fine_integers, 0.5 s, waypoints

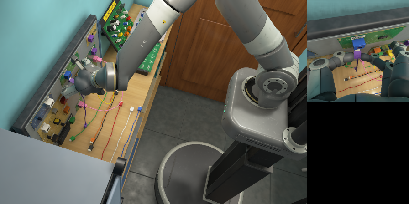R 738 143 1147, 72 -18 -67, -24 -97 0, 13, tips 0 -21 157, 30 95 176, 0 16 160, -30 95 176. Base. Camera 342 651 1946, 8 -56 -83, -95 -31 11
73774,14255,114720,27627,-3333,12275,1312,0,-2072,15741,3034,9489,17583,0,1570,16029,-3034,9518,17570,0,0,0

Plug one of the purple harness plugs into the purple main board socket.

73481,14225,116041,27774,-2886,12352,0,0,-1620,15518,3034,9500,17574,0,808,15694,-3034,9522,17565,-4,0,-1
